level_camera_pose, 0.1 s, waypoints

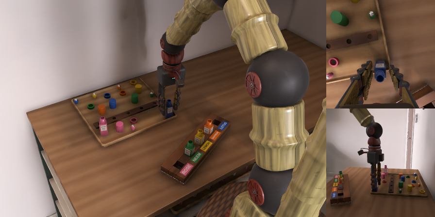R 55 823 986, 0 100 0, 92 0 39, 42. Base. Camera 878, 3 65 76, 100 -4 0
R514706497500600500592500539042 B500500500

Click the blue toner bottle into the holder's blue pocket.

R514706497500600501592500539019
